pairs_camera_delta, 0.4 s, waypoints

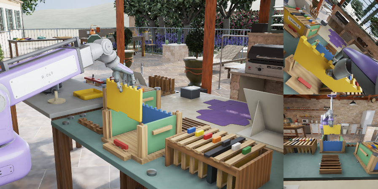R -89 -27 1314, 2 96 27, 72 -20 66, 7, tips 15 40 124, 22 62 123, 4 61 124, -13 75 119, -27 76 107. Base. Camera 1398, 0 -97 -25

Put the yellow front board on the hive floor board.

position x=-1 y=+5 z=+2 rotation rx=-0.4 ry=+0.1 rz=-0.3 grip=-7 thumb thumb_x=+2 thumb_y=+25 thumb_z=-11 index index_x=-1 index_y=-8 index_z=-1 middle middle_x=+1 middle_y=-11 middle_z=-5 ring ring_x=+0 ring_y=+0 ring_z=+0 | base forward=+0 left=+0 turn_left=+0.0
